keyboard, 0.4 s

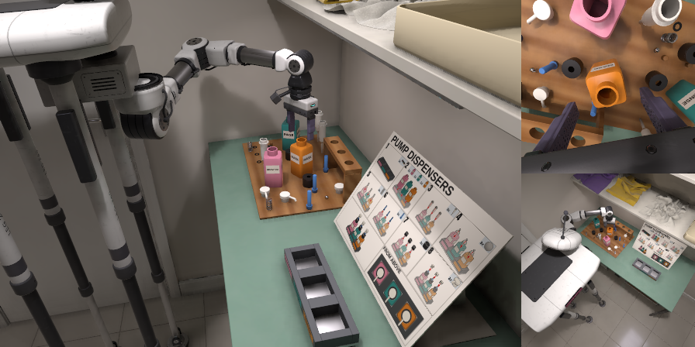R 95 540 1142, 0 100 0, -59 0 80, 80. Base. Camera 703, -3 52 86, 100 6 0

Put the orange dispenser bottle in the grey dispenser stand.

> d2 f25 s1 q1
